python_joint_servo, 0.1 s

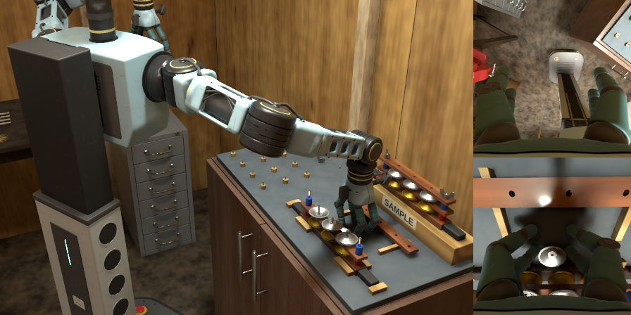R joints 94 110 -118 95 -94 66 -74, 265 -596 37, 0 0 -100, -50 -87 0, 40, tips 19 -28 131, 19 28 131, -19 28 131, -19 -28 131. L joints 112 54 -85 121 -66 103 -19, 362 172 332, 0 0 -100, 0 -100 0, 112, tips 19 66 131, 19 -66 131, -19 -66 131, -19 66 131. Torso joints 714. Base. Camera -776 -1010 831, 70 53 -48, 59 -81 -2
right.servo_j([1.641, 1.916, -2.062, 1.659, -1.639, 1.150, -1.283])
right.gripper.move(0.040)
right.move_thumb(0.019, -0.028, 0.131)
right.move_index(0.019, 0.028, 0.131)
right.move_middle(-0.019, 0.028, 0.131)
right.move_ring(-0.019, -0.028, 0.131)
left.servo_j([1.962, 0.945, -1.476, 2.120, -1.152, 1.794, -0.337])
left.gripper.move(0.112)
left.move_thumb(0.019, 0.066, 0.131)
left.move_index(0.019, -0.066, 0.131)
left.move_middle(-0.019, -0.066, 0.131)
left.move_ring(-0.019, 0.066, 0.131)
torso.move(0.714)
base.move(0.000, 0.000, 0.000)

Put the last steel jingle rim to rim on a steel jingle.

right.servo_j([1.656, 1.938, -2.069, 1.679, -1.654, 1.158, -1.280])
right.gripper.move(0.051)
right.move_thumb(0.019, -0.034, 0.131)
right.move_index(0.019, 0.034, 0.131)
right.move_middle(-0.019, 0.034, 0.131)
right.move_ring(-0.019, -0.034, 0.131)
